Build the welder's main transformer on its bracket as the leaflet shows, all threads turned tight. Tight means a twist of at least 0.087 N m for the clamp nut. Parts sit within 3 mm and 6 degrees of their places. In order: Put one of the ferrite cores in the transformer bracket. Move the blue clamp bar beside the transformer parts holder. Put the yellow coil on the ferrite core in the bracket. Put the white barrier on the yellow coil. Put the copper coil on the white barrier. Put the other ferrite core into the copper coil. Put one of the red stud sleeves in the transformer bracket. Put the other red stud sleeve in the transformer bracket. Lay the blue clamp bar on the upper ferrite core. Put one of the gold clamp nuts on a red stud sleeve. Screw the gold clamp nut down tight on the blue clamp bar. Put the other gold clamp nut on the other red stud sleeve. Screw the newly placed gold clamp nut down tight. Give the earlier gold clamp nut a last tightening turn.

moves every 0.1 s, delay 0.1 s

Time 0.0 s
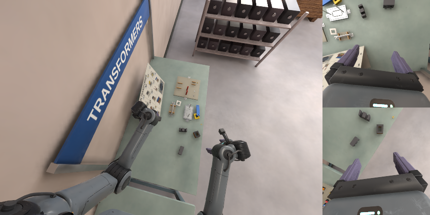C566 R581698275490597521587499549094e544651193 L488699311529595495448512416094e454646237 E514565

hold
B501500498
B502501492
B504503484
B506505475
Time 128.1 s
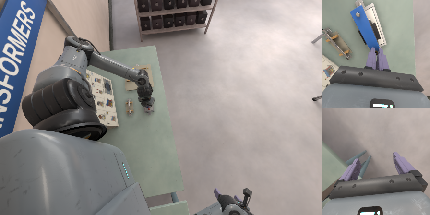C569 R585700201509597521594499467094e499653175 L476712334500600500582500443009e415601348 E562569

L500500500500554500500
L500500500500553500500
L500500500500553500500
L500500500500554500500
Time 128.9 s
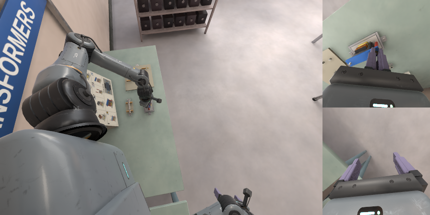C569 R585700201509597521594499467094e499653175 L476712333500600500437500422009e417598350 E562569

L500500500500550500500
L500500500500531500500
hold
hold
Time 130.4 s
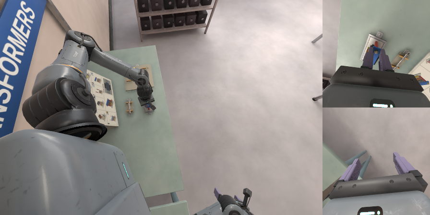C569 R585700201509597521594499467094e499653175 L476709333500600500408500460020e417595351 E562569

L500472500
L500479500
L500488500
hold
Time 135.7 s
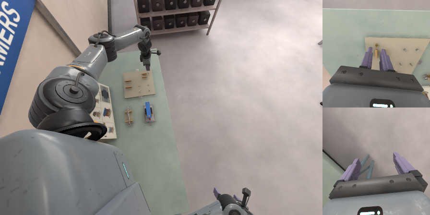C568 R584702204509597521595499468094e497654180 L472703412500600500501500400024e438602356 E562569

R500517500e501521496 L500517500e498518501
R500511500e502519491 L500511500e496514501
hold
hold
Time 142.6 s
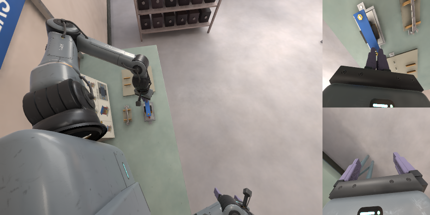C569 R584698201509597521594499467094e498651175 L475684332500600499408500539009e410585351 E562569

L500505500
L501506500
L500505500
L500504500
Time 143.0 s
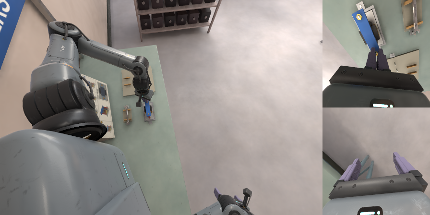C569 R584698201509597521594499467094e498651175 L475686332500600500408500539009e410587351 E562569

L500504500
L500503500
L500500500
hold
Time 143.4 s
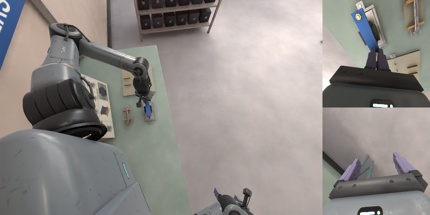C569 R584698201509597521594499467094e498651175 L475687332500600500408500539009e410587351 E562569

hold
hold
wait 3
L500500500500503500500
L500500500500522500500
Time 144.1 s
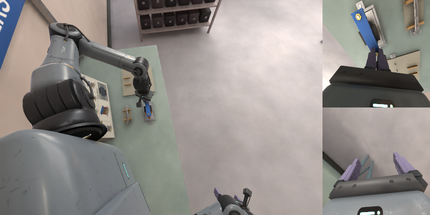C569 R584698201509597521594499467094e498651175 L475687332500600500409500541009e410587351 E562569

L499500500500543500500
L499500501500552500500
L499500501500553500500
L500500501500553500500
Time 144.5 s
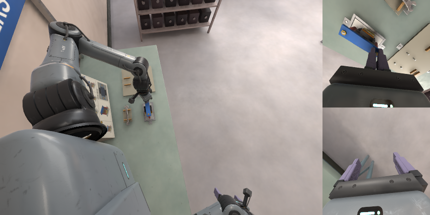C569 R584698201509597521594499467094e498651175 L474687333500600500459500591009e411586351 E562569

L500500501500553500500
L500500501500554499500
L501500501500554500500
L501500501500554500500
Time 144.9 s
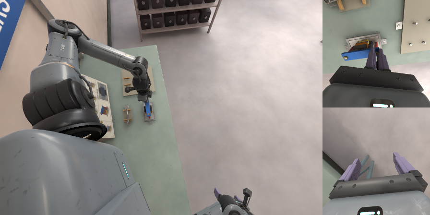C569 R584698201509597521594499467094e498651175 L474687334500600500539500592010e411585352 E562569

L501500500500553500500
L501500500500553500500
L502500500500554500500
L502500500500553500500
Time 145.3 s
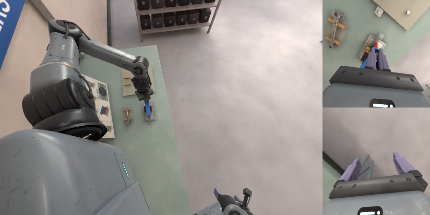C569 R584698201509597521594499467094e498651175 L475687334500600500594500535009e411585352 E562569

L502500499500553500500
L502500499499553500500
L501500499499554500500
L501500498500554500500
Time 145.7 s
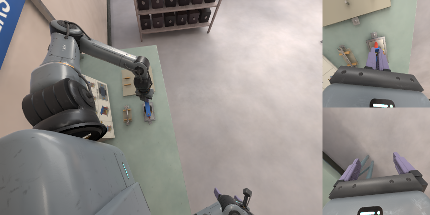C569 R584698201509597521594499467094e498651175 L476687334500600500589500455009e412586352 E562569

L501500498500553500500
L501500498499553500500
L500500498499553500500
L500500498500554500500
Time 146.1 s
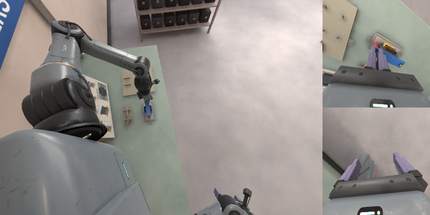C569 R584698201509597521594499467094e498651175 L476687333500600500529500404009e412586352 E562569

L500500498500554500500
L499500498499553500500
L499500498499553500500
L499500498500553500500
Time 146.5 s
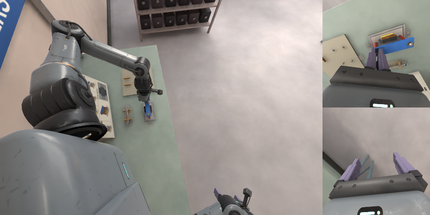C569 R584698201509597521594499467094e498651175 L476687333500600500450500414009e413586352 E562569

L499500499500553500500
L498500499499554500500
L498500499499550500500
L499500500500531500500
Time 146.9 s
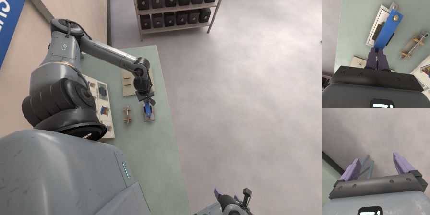C569 R584698201509597521594499467094e498651175 L475687332500600500403500476009e413585352 E562569

hold
L500500500
hold
L500500500500500500509
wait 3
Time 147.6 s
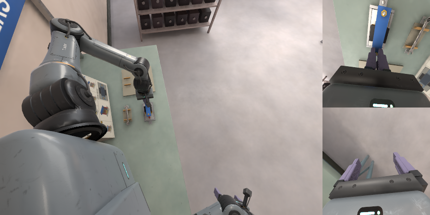C569 R584698201509597521594499467094e498651175 L475687332500600500401500485009e413584352 E562569

hold
hold
L500500500500496500500
L501500500500479500500
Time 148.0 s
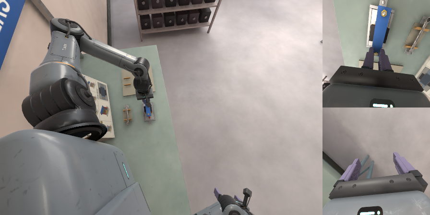C569 R584698201509597521594499467094e498651175 L475687332500600500401500484018e413584352 E562569

L501500501500460500500
L501500501500452500500
L500500501500451500500
L500500501500450500500
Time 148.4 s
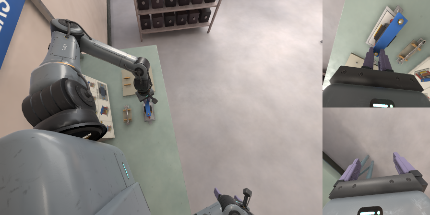C569 R584698201509597521594499467094e498651175 L476687332500600500427500431018e413585352 E562569

L500500501500450500500
L500500501500451500500
L500500501500450500500
L500500501500450500500
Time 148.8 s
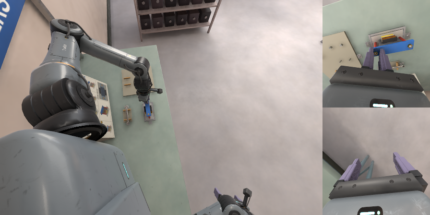C569 R584698201509597521594499467094e498651175 L476687333500600500495500400018e412585352 E562569

L500500501500451500500
L499500501500451500500
L499500501500450501500
L499499500500450501500
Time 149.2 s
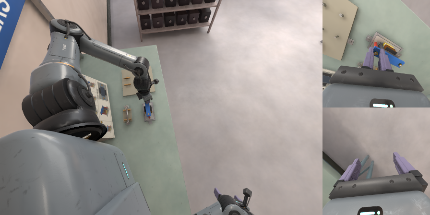C569 R584698201509597521594499467094e498651175 L475687333500600500565500424018e412585352 E562569

L500500500500451500500
L499500500500450500500
L499500500500450500500
L500500499500451500500
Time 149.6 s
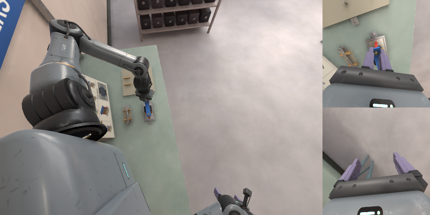C569 R584698201509597521594499467094e498651175 L475687333500600500600500490018e412585352 E562569

L500500499500450500500
L500500500500450500500
L500500500500450501500
L500500500500450501500
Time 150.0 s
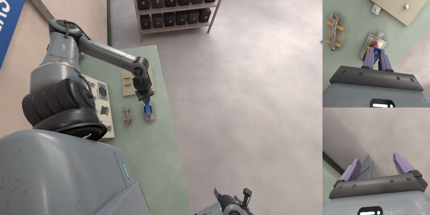C569 R584698201509597521594499467094e498651175 L475687333500600500579500561018e411586352 E562569

L501500500500454500490
L500500500500472500500
L500500499500490500500
L500500499
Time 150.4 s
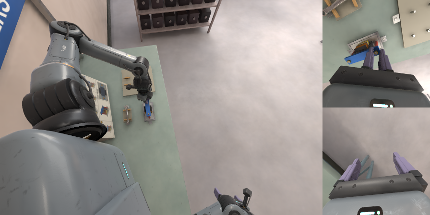C569 R584698201509597521594499467094e498651175 L475687333500600500536500593010e411586352 E562569

L500500499500504500497
L500500499500522500500
L500500499500540500500
L500500499500548500500
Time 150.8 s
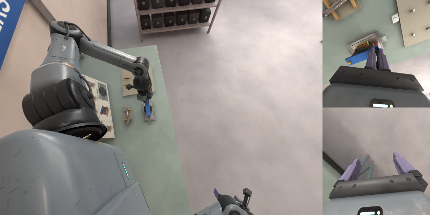C569 R584698201509597521594499467094e498651175 L475687333500600500556500583010e411586352 E562569

L500500499500550500500
L500500499500550500500
L500500499500550500500
L500500499499549500500
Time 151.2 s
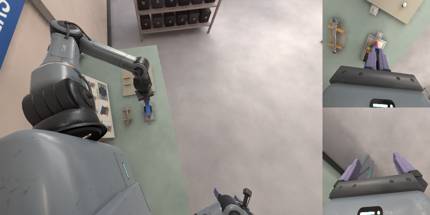C569 R584698201509597521594499467094e498651175 L475687333500600500598500522010e412586352 E562569

L500500499499549500500
L500500499500550500500
L500500499500550500500
L500500499500550500500
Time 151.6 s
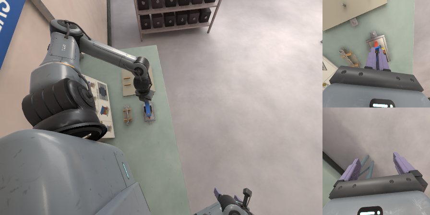C569 R584698201509597521594499467094e498651175 L475687333500600500586500448010e412585352 E562569

L500500500500549500500
L500500500499549500500
L500500500499550500500
L500500500500550500500
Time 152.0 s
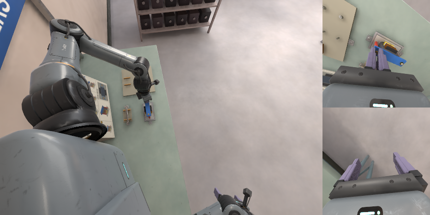C569 R584698201509597521594499467094e498651175 L475687333500600500527500404010e412585352 E562569

L500500500500550500500
L500500500500550500500
L500500500500549500500
L500500500500549500500
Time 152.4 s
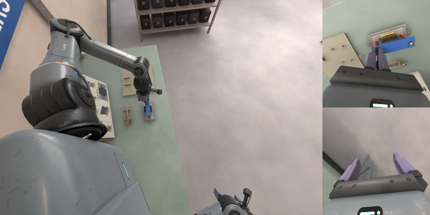C569 R584698201509597521594499467094e498651175 L475687333500600500452500412010e412585352 E562569

L500500500500550500500
L500500500500550500500
L500500500499546500500
L500500500499529500500
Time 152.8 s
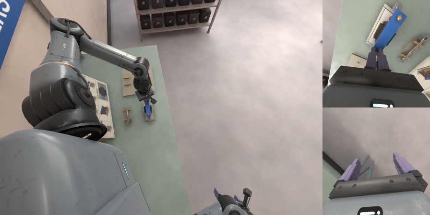C569 R584698201509597521594499467094e498651175 L475687333500600500405500468010e413584353 E562569

hold
hold
hold
L500500500500500500509
hold
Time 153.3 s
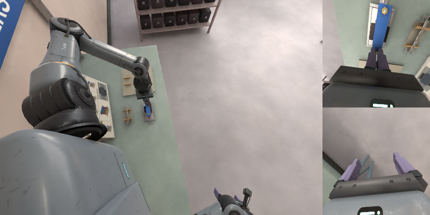C569 R584698201509597521594499467094e498651175 L475687333500600500401500485010e413584353 E562569

hold
hold
hold
hold
L500500500500488500500
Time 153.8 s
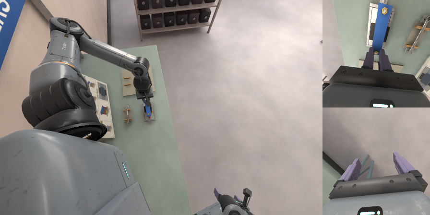C569 R584698201509597521594499467094e498651175 L475687333500600500401500485019e413584353 E562569

L500500500500467500500
L500500500500452500500
L500500500500448500500
L500500500500448500500
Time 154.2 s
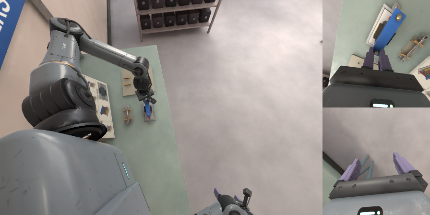C569 R584698201509597521594499467094e498651175 L475687333500600499423500436019e412584352 E562569

L500500500500448500500
L500500500500448500500
L500500500500447501500
L500500500500447501500
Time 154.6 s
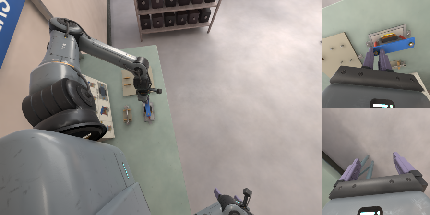C569 R584698201509597521594499467094e498651175 L475687333500600499492499400019e412584352 E562569

L500500499501447500500
L500500500501448500500
L500500500500448500500
L500500500500447500500
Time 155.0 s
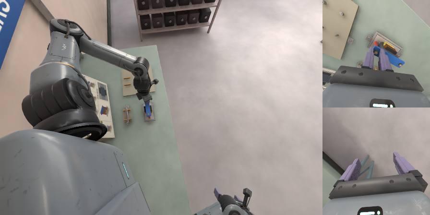C569 R584698201509597521594499467094e498651175 L475687333500600500567500425019e412585352 E562569

L500500500500447500500
L500500500500448500500
L499500500500448500500
L499500500500447500500
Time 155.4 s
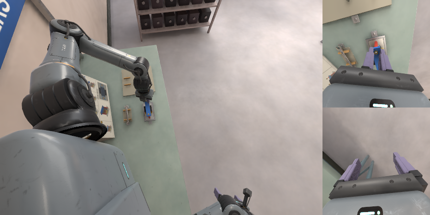C569 R584698201509597521594499467094e498651175 L475687333500600500600500496019e412585352 E562569

L500500501500447500500
L501500500500448500500
L500500500500448500500
L500500500500447500500
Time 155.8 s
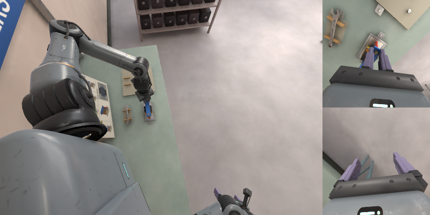C569 R584698201509597521594499467094e498651175 L475687333500600500572500570019e411586352 E562569

L500500500500447500500
L500500500499448500500
L500500500499448500500
L500500500500447500500
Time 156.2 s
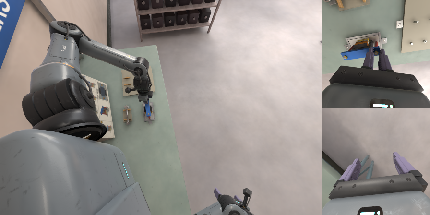C569 R584698201509597521594499467094e498651175 L475687333500600500500500600019e411586351 E562569

L500500500500447500500
L500500500500460500500
L500500500500481500500
hold
